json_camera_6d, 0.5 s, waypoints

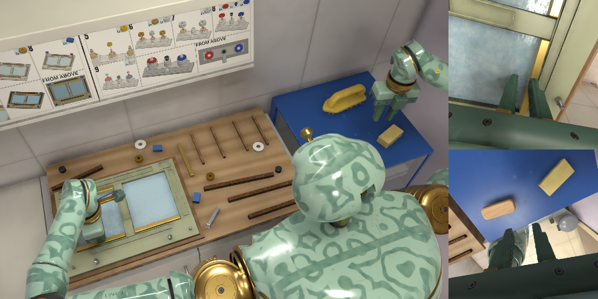R 444 -94 1163, -1 59 81, 99 -8 7, 28. L -337 231 1124, -2 60 80, 35 75 -56, 17. Base. Camera 1938, 1 -59 -81
{"right": {"position": [0.444, -0.094, 1.163], "rotation": [-0.106, -0.805, 0.583, 0.994, -0.079, 0.072], "gripper": 0.028}, "left": {"position": [-0.337, 0.231, 1.124], "rotation": [0.936, -0.273, 0.223, 0.352, 0.753, -0.556], "gripper": 0.017}, "base": [0.000, 0.000, 0.000]}

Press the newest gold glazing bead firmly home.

{"right": {"position": [0.443, -0.095, 1.164], "rotation": [-0.106, -0.804, 0.585, 0.994, -0.080, 0.071], "gripper": 0.028}, "left": {"position": [-0.337, 0.230, 1.120], "rotation": [0.936, -0.276, 0.220, 0.353, 0.754, -0.554], "gripper": 0.017}, "base": [0.000, 0.000, -0.001]}
